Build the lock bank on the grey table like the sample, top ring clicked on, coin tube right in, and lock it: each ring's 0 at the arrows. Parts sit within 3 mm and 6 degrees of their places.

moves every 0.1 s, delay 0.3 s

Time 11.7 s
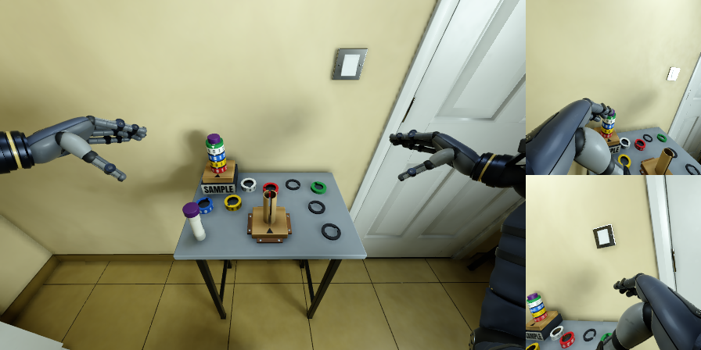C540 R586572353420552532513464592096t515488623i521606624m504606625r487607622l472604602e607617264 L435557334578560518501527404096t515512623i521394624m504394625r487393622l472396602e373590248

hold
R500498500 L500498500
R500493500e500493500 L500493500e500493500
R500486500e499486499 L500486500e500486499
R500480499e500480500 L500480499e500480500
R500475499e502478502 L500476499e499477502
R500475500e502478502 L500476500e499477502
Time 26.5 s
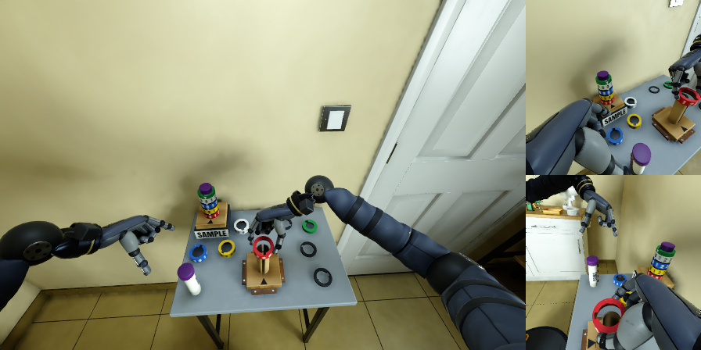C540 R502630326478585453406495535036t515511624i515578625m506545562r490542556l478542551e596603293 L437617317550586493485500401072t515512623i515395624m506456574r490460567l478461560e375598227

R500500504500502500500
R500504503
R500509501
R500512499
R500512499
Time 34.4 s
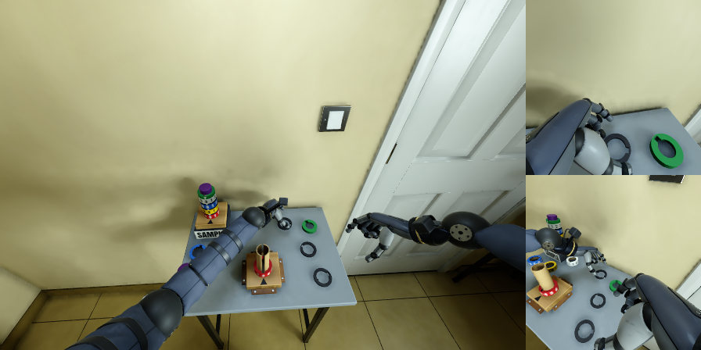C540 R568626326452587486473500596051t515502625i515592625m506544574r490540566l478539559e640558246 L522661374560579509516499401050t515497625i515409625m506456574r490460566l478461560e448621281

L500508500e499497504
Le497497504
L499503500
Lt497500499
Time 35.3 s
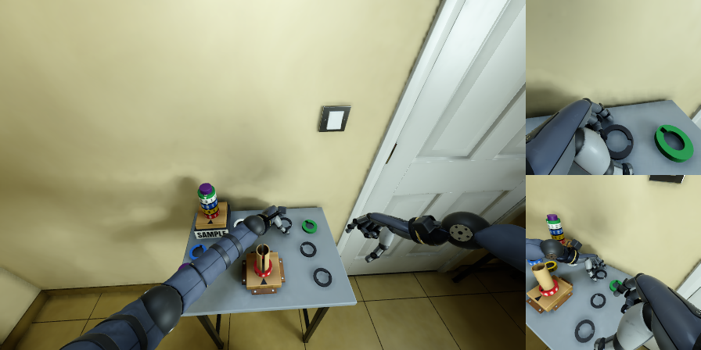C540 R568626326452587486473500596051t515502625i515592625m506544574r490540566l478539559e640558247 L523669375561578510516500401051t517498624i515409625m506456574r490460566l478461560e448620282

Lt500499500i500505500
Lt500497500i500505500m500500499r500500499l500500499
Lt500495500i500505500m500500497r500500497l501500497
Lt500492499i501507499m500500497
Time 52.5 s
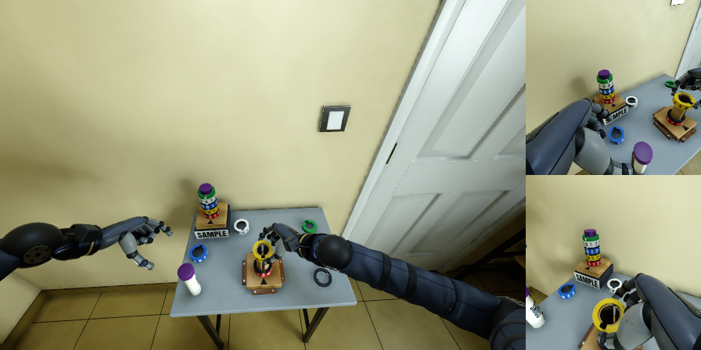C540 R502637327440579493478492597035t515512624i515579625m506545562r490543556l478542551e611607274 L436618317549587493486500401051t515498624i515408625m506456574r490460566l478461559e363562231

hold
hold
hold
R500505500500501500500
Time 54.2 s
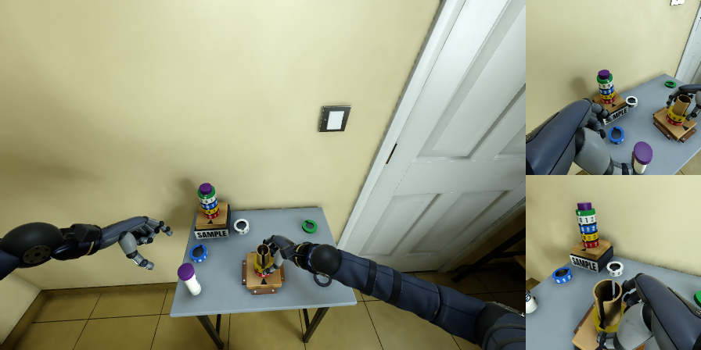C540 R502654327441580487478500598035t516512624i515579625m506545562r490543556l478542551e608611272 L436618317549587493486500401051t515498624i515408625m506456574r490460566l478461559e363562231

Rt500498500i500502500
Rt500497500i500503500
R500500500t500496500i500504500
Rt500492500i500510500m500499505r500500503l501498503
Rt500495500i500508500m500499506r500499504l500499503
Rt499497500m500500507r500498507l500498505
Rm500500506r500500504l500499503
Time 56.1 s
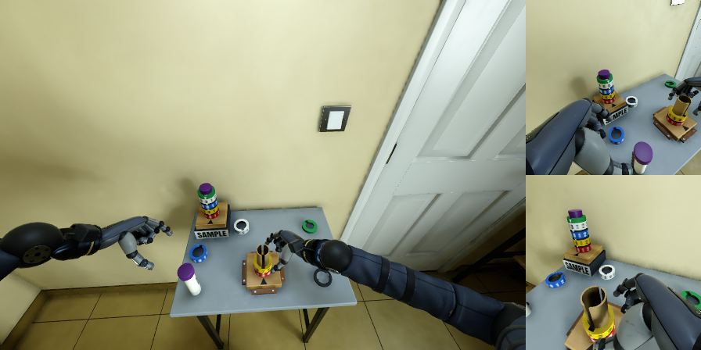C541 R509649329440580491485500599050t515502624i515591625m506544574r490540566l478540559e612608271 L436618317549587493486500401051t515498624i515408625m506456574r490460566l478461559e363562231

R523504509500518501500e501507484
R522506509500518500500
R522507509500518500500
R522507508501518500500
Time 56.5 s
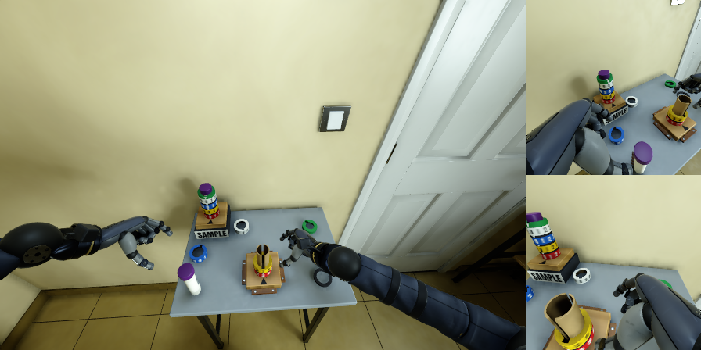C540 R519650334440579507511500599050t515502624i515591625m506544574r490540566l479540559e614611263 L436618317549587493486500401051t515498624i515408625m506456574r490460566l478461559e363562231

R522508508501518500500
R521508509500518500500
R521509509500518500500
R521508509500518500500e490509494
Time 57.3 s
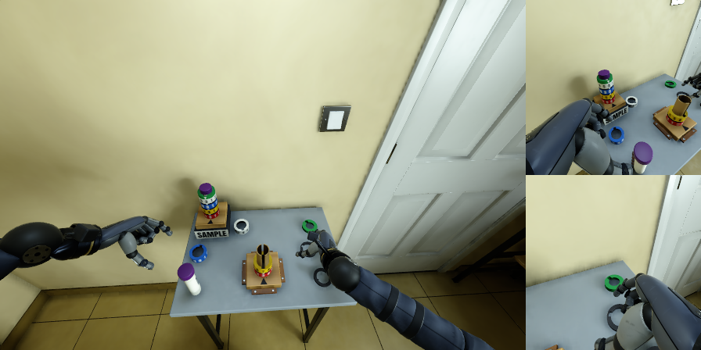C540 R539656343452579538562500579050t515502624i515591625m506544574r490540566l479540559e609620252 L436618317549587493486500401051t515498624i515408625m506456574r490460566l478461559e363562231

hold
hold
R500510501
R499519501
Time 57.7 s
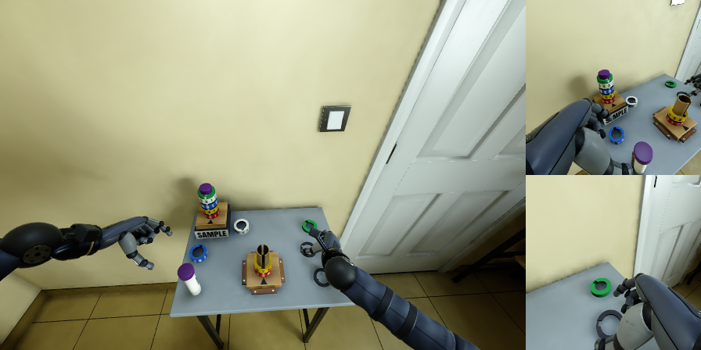C540 R544658345458579544572500569050t515502624i515591625m506544574r490540566l479540559e605623250 L436618317549587493486500401051t515498624i515408625m506456574r490460566l478461559e363562231

R499520500500501501500
R500517500e498502498
R500512500500500500500
R501507500
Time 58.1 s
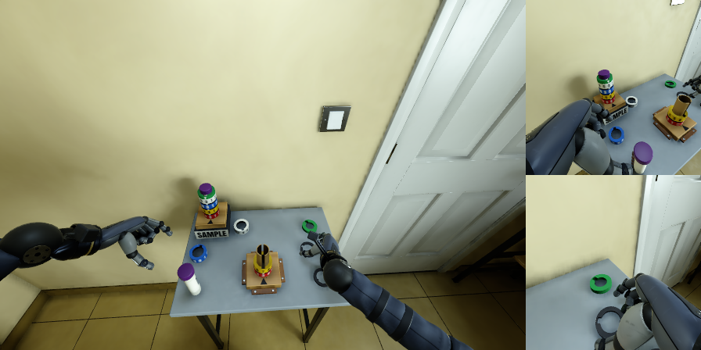C540 R544663345458579544572500569050t515502624i515591625m506544574r490540566l479540559e604624250 L436618317549587493486500401051t515498624i515408625m506456574r490460566l478461559e363562231

hold
R500501500
hold
hold
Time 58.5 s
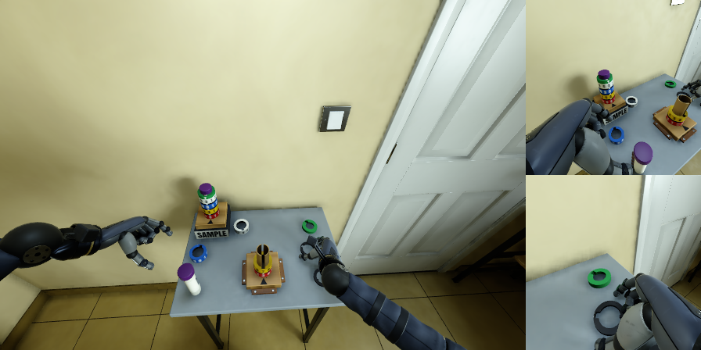C541 R544668345458579544572500569050t515502624i515591625m506544574r490540566l479540559e603624249 L436618317549587493486500401051t515498624i515408625m506456574r490460566l478461559e363562231

Rt500504500i500496500
Rt500512500i500488500
Rt500512500i500488500
Rt500511500i500488500
Rt500510500i500488500
Rt500501500i500497500
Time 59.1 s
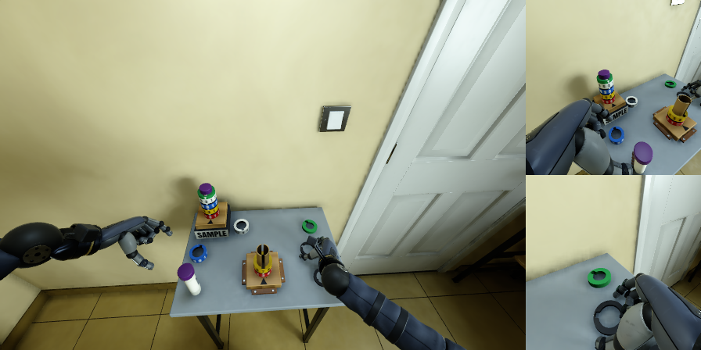C540 R544668345458579544572500569047t515504624i515588625m506544574r490540566l479540559e603625249 L436618317549587493486500401051t515498624i515408625m506456574r490460566l478461559e363562231

Rt501507499i501491499m500500498r500500498l500500498
Rt500508499i501491498m500500497r500500497
Rt500510499i501489498m500500497r500500497l501500497
Rt500511498i501488497m500500497r500500497
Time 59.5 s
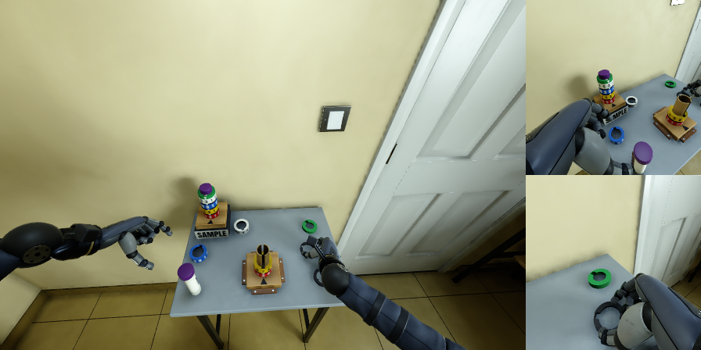C540 R544668346458579545572500569026t516518624i516574626m506544574r490540566l478540559e603624249 L436618317549587493486500401051t515498624i515408625m506456574r490460566l478461559e363562231

R500500499t500512498i501487497m500500497r500500497l501501498
R500499499t500513498i501486497m500500497r500500497l500500498
R500498500t500514497m500500497r500500497l500500498
R500496501t500510498i501490498m500500497l500500498
R500494500t500506499i500494499m500500497r500501498l500501498
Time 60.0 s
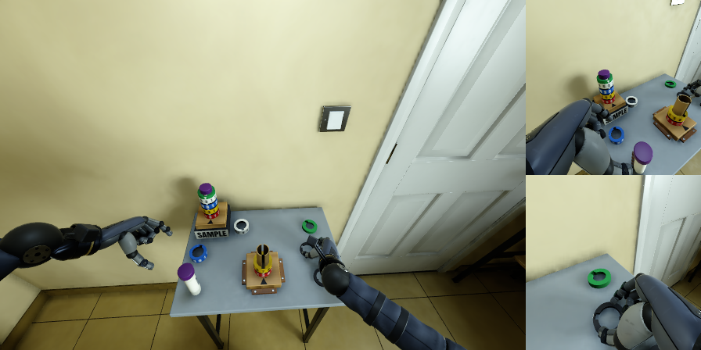C540 R544668345458579544572500569026t516518624i516573625m506544569r490540562l479540556e603624249 L436618317549587493486500401051t515498624i515408625m506456574r490460566l478461559e363562231

R500491500m500501498
R500488500500499500500r500502499
R498485499500493500500
R495485498500487499500
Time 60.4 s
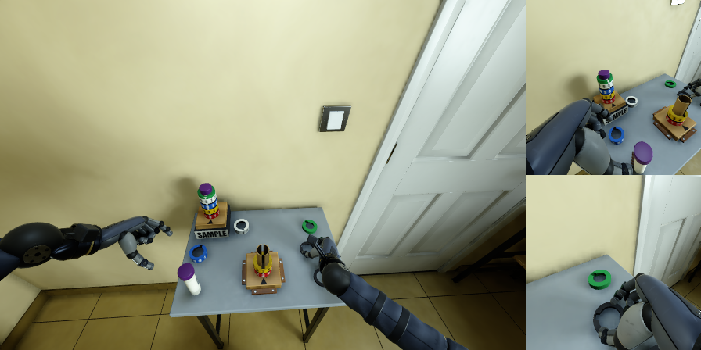C540 R544667345457579544572500569026t515518624i515573625m506544566r490540559l479540553e603624249 L436618317549587493486500401051t515498624i515408625m506456574r490460566l478461559e363562231

R494484498499484499500
R494482498499482499500
R494481498500481499500t500507499i501493499e524475513
R493480498500481499500e522473515
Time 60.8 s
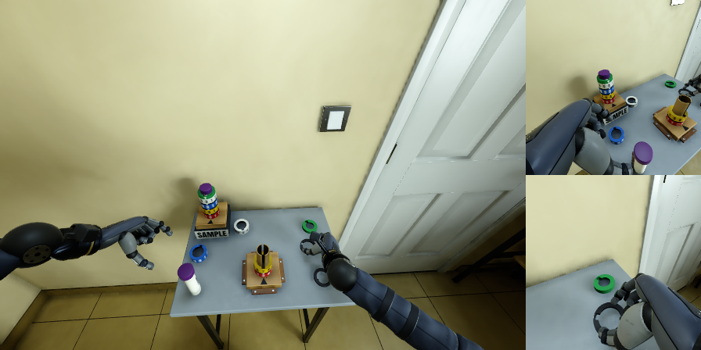C540 R543660345454579540565499576026t515517624i515573625m506545565r490542558l478541552e607621251 L436618317549587493486500401051t515498624i515408625m506456574r490460566l478461559e363562231

R493481498499481498500t500508499i501492499
R493481498499481498500t500510498i501490498m500500499r499501499l500501499
R493481498500481499500t500511499i501489498
R493481498500481499500t501513498i502487497m500500499r500501499
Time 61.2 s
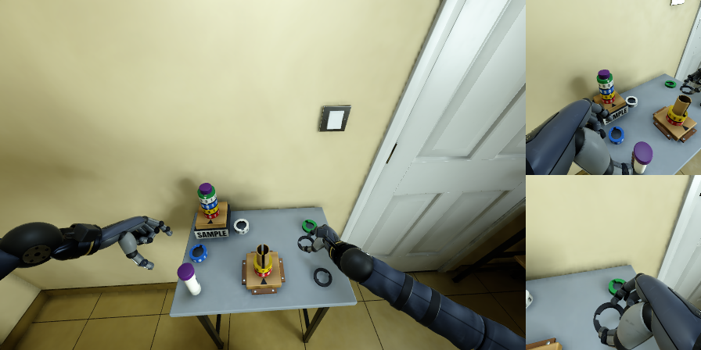C540 R540653343447580527545499589026t515517624i515573625m506545565r490542558l478541552e617610256 L436618317549587493486500401051t515498624i515408625m506456574r490460566l478461559e363562231

R492481498500481499500t501514498i502486497m500500499l500500499
R492481498500481499500r500500499
R492481498500481499500
R492481498500482499500
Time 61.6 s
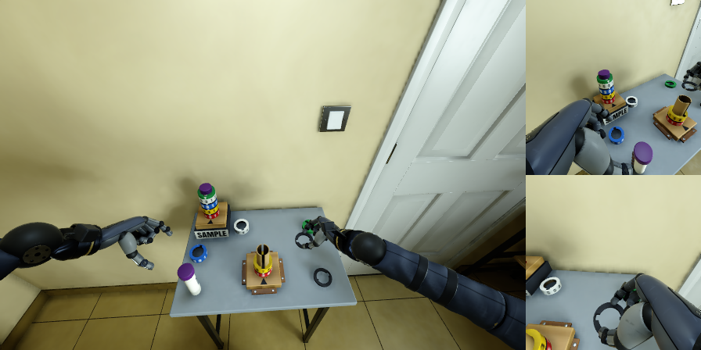C540 R536645342444582511517499599026t515518624i515573625m506545564r490543557l478542552e623600262 L436618317549587493486500401051t515498624i515408625m506456574r490460566l478461559e363562231

R492482498500482499500
R491484497501481499500t501512498i501488498
R488486496501481499500t501511498i501490498
R486489495500481499500t500506499i500494499
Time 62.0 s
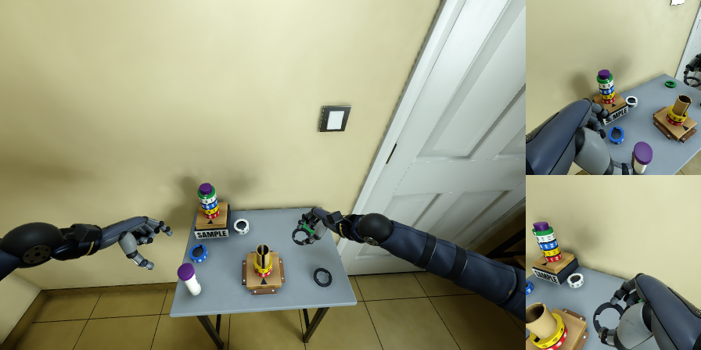C540 R532635340445583493485498599026t515518624i516572625m506545563r490543556l478542551e626590269 L436618317549587493486500401051t515498624i515408625m506456574r490460566l478461559e363562231

R484493494500481499500m500500501r500500501l501500501
R482496493501481499500
R482498492501481499500m500500502
R481499492501481499500
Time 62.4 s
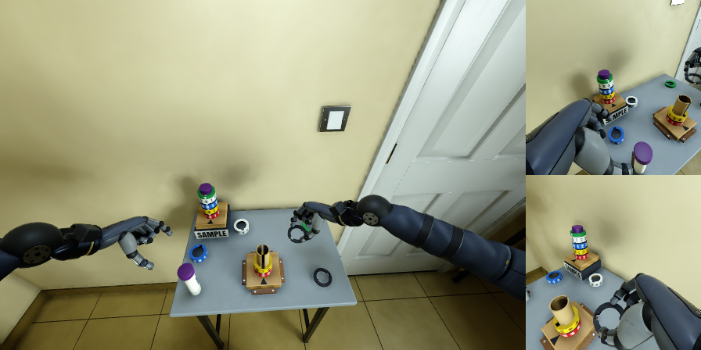C540 R528629338451584479457498590026t515517624i516572626m506545563r490543556l478542551e624587275 L436618317549587493486500401051t515498624i515408625m506456574r490460566l478461559e363562231

R480500492502481499500
R480500492502481499500
R481500492501482499500
R481500492501482500500
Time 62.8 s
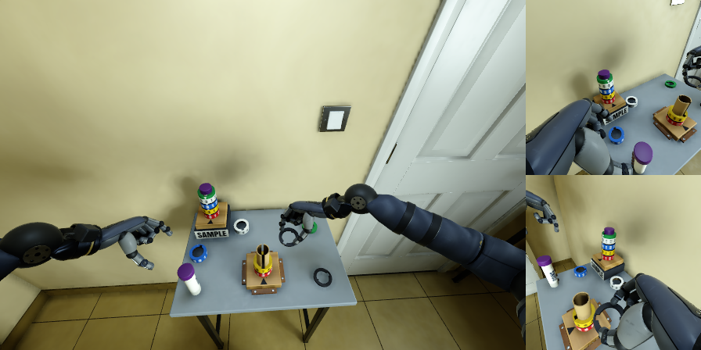C540 R520628334460585467433498574026t515517624i515572626m506545565r490543557l478542552e618589283 L436618317549587493486500401051t515498624i515408625m506456574r490460566l478461559e363562231

R480499491501482500500e479502519
R480500491501481499500
R481501492502481499500
R483502492502482500500
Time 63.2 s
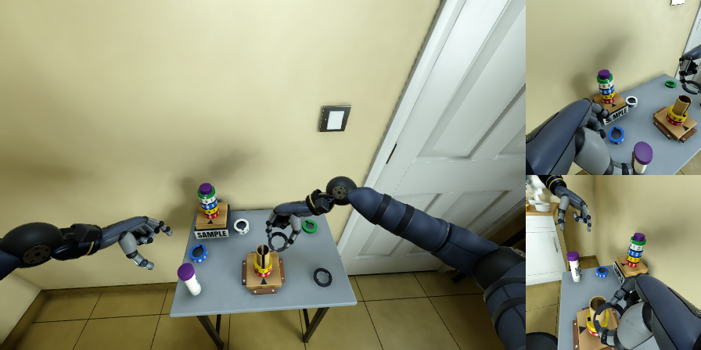C541 R511628330472587459414497552026t515517624i515572626m506545565r490543557l478542552e609592290 L436618317549587493486500401051t515498624i515408625m506456574r490460566l478461559e363562231

R488504494501485500500
R493506497501489500500
R497504499501494500500
R500501500500498500500
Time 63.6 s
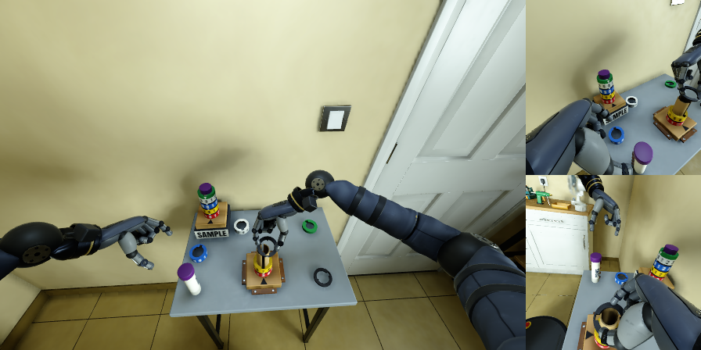C541 R504629326485588455403497525026t515517624i515572626m506545565r490543557l478542552e599593298 L436618317549587493486500401051t515498624i515408625m506456574r490460566l478461559e363562231

hold
hold
R499500501501502500500
R498500502501503500500
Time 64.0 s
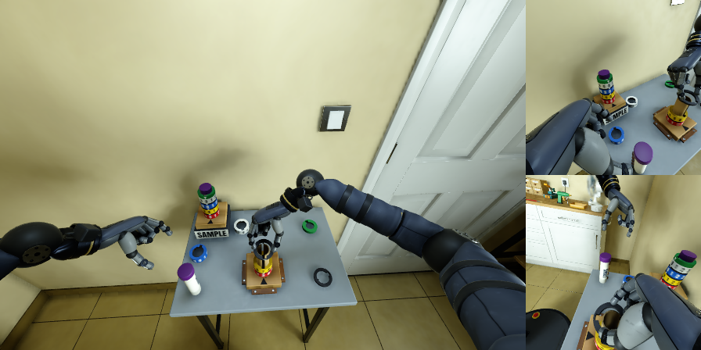C541 R502630325490588454401497514026t515517624i515572626m506545565r490543557l478542552e594594300 L436618317549587493486500401051t515498624i515408625m506456574r490460566l478461559e363562231

R499502501
R500504500
R500504500
R500503501
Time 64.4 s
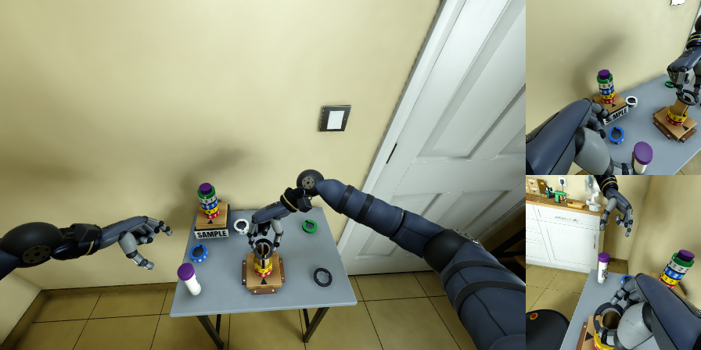C541 R502630326490589455401496516026t515517624i515572626m506545565r490543557l478542552e595594300 L436618317549587493486500401051t515498624i515408625m506456574r490460566l478461559e363562231

R500502501
R500502502
R500502502497500500500
R500502502494500500500
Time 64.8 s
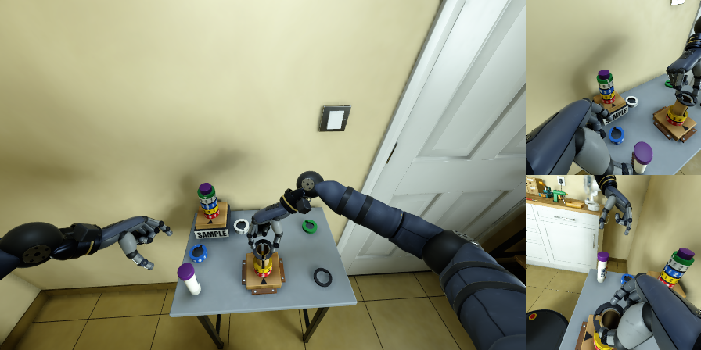C540 R501632326489588455401496517026t515517624i515572626m506545565r490543557l478542552e594595300 L436618317549587493486500401051t515498624i515408625m506456574r490460566l478461559e363562231

R500502502493500500500
R500503502492501500500
R500503502492500499500
R500502502493500499500
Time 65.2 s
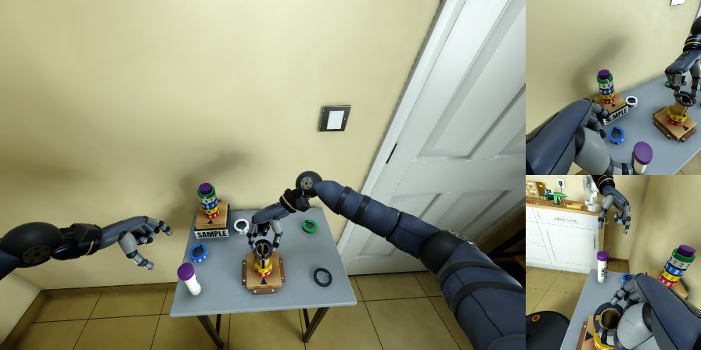C540 R501633327489586451401497517026t515517624i515572626m506545565r490543557l478542552e593595300 L436618317549587493486500401051t515498624i515408625m506456574r490460566l478461559e363562231

hold
hold
hold
R500506499501500500500
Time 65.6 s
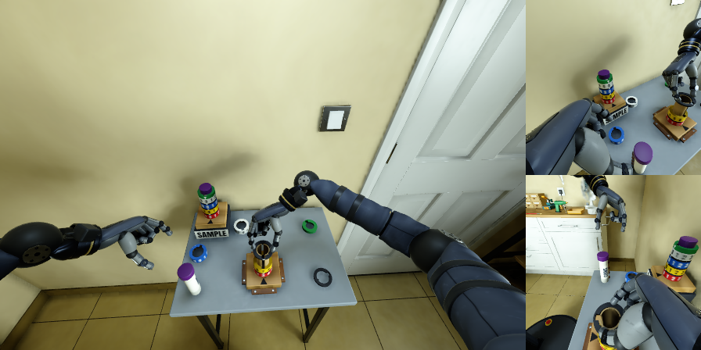C540 R501634327490581442401500517026t515517624i515572626m506545565r490543557l478542552e589596302 L436618317549587493486500401051t515498624i515408625m506456574r490460566l478461559e363562231

R500512499
R500518500501500500500
R500523500e497505498
R500525500
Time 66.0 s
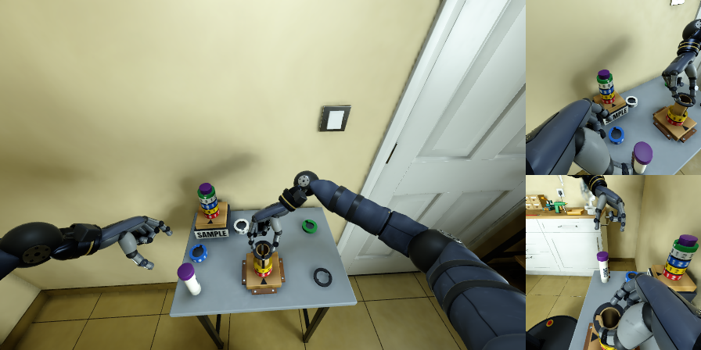C540 R501635327490580441402500517026t515517624i515572626m506545565r490543557l478542552e589597301 L436618317549587493486500401051t515498624i515408625m506456574r490460566l478461559e363562231

R500523500
R500516500
R500508500
hold
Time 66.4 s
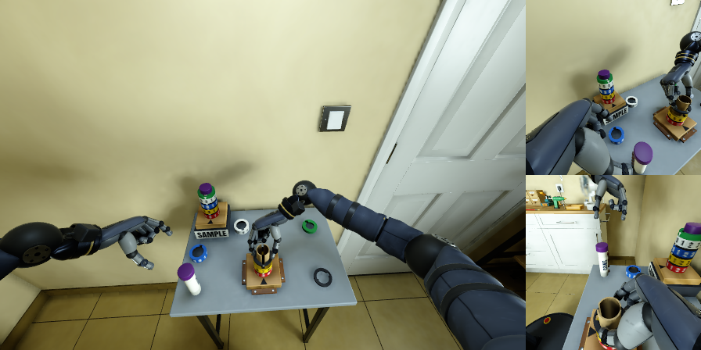C540 R501644327490580441402500517026t515517624i515572626m506545565r490543557l478542552e588599300 L436618317549587493486500401051t515498624i515408625m506456574r490460566l478461559e363562231

hold
hold
Ri500495499r500499501l501499501 L503500506500494502500t500499500
Rt500501500i500501500m500499502r500498502 L505501512500488503500i500501500
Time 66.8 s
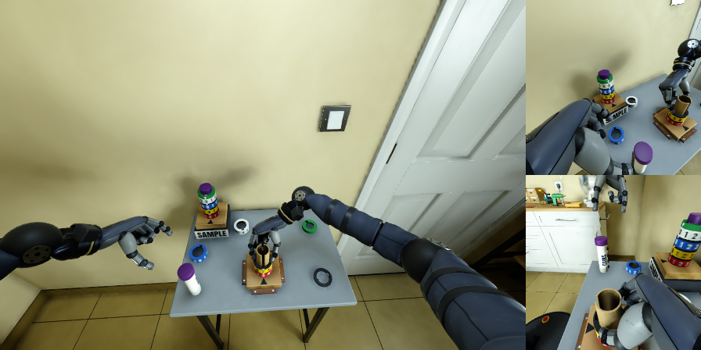C540 R501649327490581442402500517026t515517624i515572626m506545565r490543557l478542552e587601300 L436618317549587493486500401051t515498624i515408625m506456574r490460566l478461559e363562231

Rt500492500i500511500m500499505r500499504l501497503 L507500516500485503500
R501500501t500485500i500518500m500500506r500499504l500500504 L507501517500484504500
R501497502i500516500m500500506l500499504 L507503516500483504500
R501493504m500500505r500500502 L506506514500482504500
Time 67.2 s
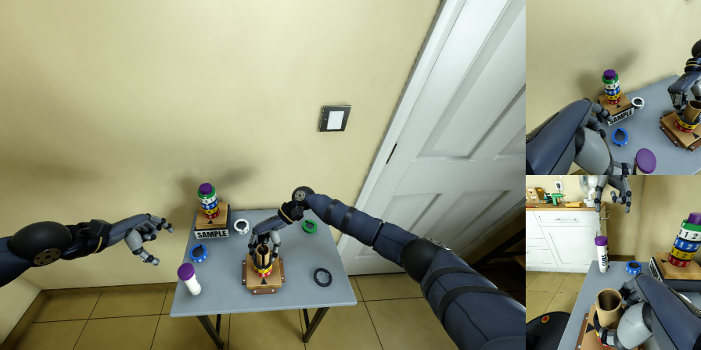C540 R501649327490581442402500517026t515517624i515573625m506544566r490541559l479541553e587601300 L437618320547588499498500400050t515498624i515409625m506456574r490460566l478461559e364565233

R501489508t500497500r500500502l500500502 L505509512500482504500
R502485510500501500500r500500502l500500502 L505512509499483504500
R502476507501506500500r500500502 L504516507498483504500
R503468502501511500500r500500502l500500501 L504519506498483504500
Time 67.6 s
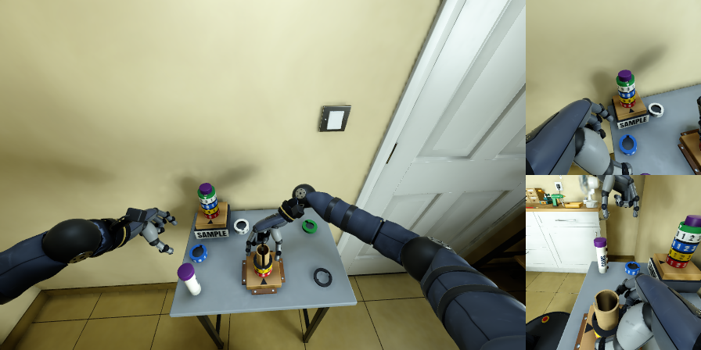C540 R502647329490581442402500517050t515503624i515591626m506544574r490541563l479539557e587601300 L439620328541591510524500403050t515497624i515409625m506456574r490460566l478461559e367578241

R509468498501515500500 L504519505498483504500e519527519
R517471497501517500500 L504519505498483504500e520525519
R525477497501517499500 L504519505498483504500
R530483497501517499500e540484477 L504520505497483504500
